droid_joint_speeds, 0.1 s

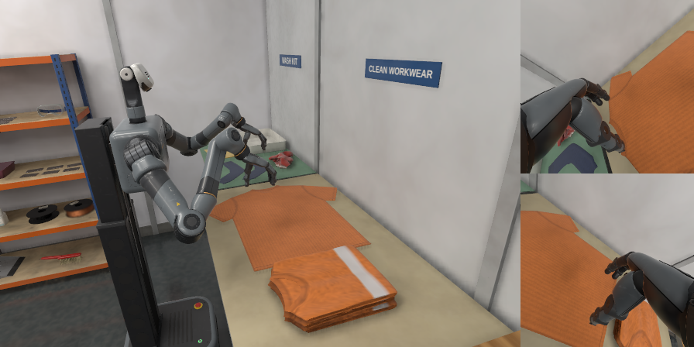R joints 23 42 -24 140 28 -105 52, 486 -163 278, 0 0 -100, 100 0 0, 81, tips 17 -2 124, 28 95 125, 6 96 125, -17 96 121. L joints 25 47 -16 129 37 -98 44, 544 221 294, 0 0 -100, -100 0 0, 82, tips 17 3 124, 28 -95 125, 6 -96 125, -17 -96 121. Torso joints 711. Base. Camera 269 -1311 791, 18 91 -38, 97 -21 -6

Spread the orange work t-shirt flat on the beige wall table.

[-0.30, 0.10, 0.18, 0.05, 0.00, 0.18, -0.15, 0.35, 0.001, 0.038, 0.005, -0.003, -0.037, 0.000, 0.000, -0.044, 0.000, 0.004, -0.051, -0.001, -0.35, 0.01, -0.02, 0.39, -0.16, -0.03, 0.14, 0.35, 0.000, -0.032, 0.006, -0.003, 0.037, 0.000, 0.000, 0.045, 0.000, 0.004, 0.043, 0.000, 0.000, 0.000, 0.000, 0.00]
